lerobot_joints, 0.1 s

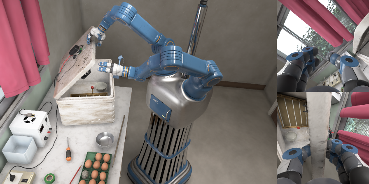R joints -4 44 -99 115 -86 -60 79, 284 -613 577, 49 -32 -81, 68 -45 59, 22, tips 0 -28 116, 14 17 117, -15 16 117. L joints -19 60 26 121 -8 -75 6, 440 -250 628, 70 -71 8, -44 -51 -73, 16, tips 0 20 116, 16 -19 117, -15 -19 117. Torso joints 433. Camera 1001 630 1357, -53 -54 -65, -75 65 7
{"right_j1.pos": -3.9, "right_j2.pos": 43.8, "right_j3.pos": -99.5, "right_j4.pos": 114.7, "right_j5.pos": -86.4, "right_j6.pos": -60.3, "right_j7.pos": 79.0, "right_grip.pos": 19, "right_thumb_x.pos": 0.0, "right_thumb_y.pos": -27.5, "right_thumb_z.pos": 115.9, "right_index_x.pos": 14.3, "right_index_y.pos": 16.9, "right_index_z.pos": 116.9, "right_middle_x.pos": -15.3, "right_middle_y.pos": 16.4, "right_middle_z.pos": 116.7, "left_j1.pos": -19.0, "left_j2.pos": 59.8, "left_j3.pos": 25.9, "left_j4.pos": 121.3, "left_j5.pos": -7.6, "left_j6.pos": -74.7, "left_j7.pos": 6.4, "left_grip.pos": 14, "left_thumb_x.pos": 0.0, "left_thumb_y.pos": 20.1, "left_thumb_z.pos": 115.8, "left_index_x.pos": 15.7, "left_index_y.pos": -19.0, "left_index_z.pos": 117.3, "left_middle_x.pos": -15.0, "left_middle_y.pos": -18.7, "left_middle_z.pos": 117.2, "t1.pos": 433.1}

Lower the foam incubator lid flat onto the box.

{"right_j1.pos": -0.9, "right_j2.pos": 42.6, "right_j3.pos": -96.0, "right_j4.pos": 123.0, "right_j5.pos": -79.0, "right_j6.pos": -60.7, "right_j7.pos": 66.2, "right_grip.pos": 7, "right_thumb_x.pos": 0.0, "right_thumb_y.pos": -21.3, "right_thumb_z.pos": 112.8, "right_index_x.pos": 13.9, "right_index_y.pos": 15.7, "right_index_z.pos": 116.6, "right_middle_x.pos": -15.3, "right_middle_y.pos": 14.3, "right_middle_z.pos": 116.7, "left_j1.pos": -19.0, "left_j2.pos": 59.8, "left_j3.pos": 25.9, "left_j4.pos": 121.4, "left_j5.pos": -7.6, "left_j6.pos": -74.8, "left_j7.pos": 6.4, "left_grip.pos": 14, "left_thumb_x.pos": 0.0, "left_thumb_y.pos": 20.3, "left_thumb_z.pos": 115.9, "left_index_x.pos": 15.7, "left_index_y.pos": -18.3, "left_index_z.pos": 117.2, "left_middle_x.pos": -15.0, "left_middle_y.pos": -19.0, "left_middle_z.pos": 117.4, "t1.pos": 433.1}
